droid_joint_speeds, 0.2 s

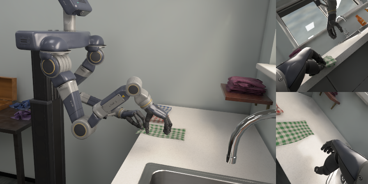R joints 6 32 -7 98 18 -95 -16, 536 -153 1002, 0 1 -100, 91 42 0, 65, tips 15 7 124, 21 87 126, 4 86 125, -12 87 122, -28 89 109. L joints 24 -33 -27 105 108 -21 -125, 421 42 921, 72 -26 -64, -60 22 -76, 0, tips 10 -47 123, 22 -53 126, 3 -60 126, -12 -51 121, -28 -51 109. Torso joints 647. Base. Camera 688 -1157 1442, -23 94 -25, 97 25 5

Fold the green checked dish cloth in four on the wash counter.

[0.00, 0.00, 0.00, 0.00, 0.00, 0.00, 0.00, 0.33, 0.000, 0.000, 0.000, 0.000, 0.000, 0.000, 0.000, 0.000, 0.000, 0.000, 0.000, 0.000, 0.000, 0.000, 0.000, -0.46, 0.16, 0.22, 0.14, -0.51, 0.25, 0.77, 1.00, 0.000, 0.000, 0.000, 0.000, 0.000, 0.000, 0.000, 0.000, 0.000, 0.000, 0.000, 0.000, 0.000, 0.000, 0.000, -0.001, 0.000, 0.000, 0.00]
